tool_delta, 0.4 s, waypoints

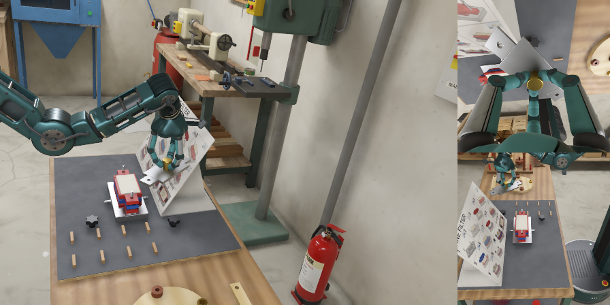R -100 524 948, 1 100 -1, -23 -1 -97, 15, tips 0 -15 152, 15 9 152, -14 8 152. Base. Camera 757, 6 44 89, 99 -14 0

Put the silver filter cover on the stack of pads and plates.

R396458525500501429485t500520489i473488482m528487481 B500500500
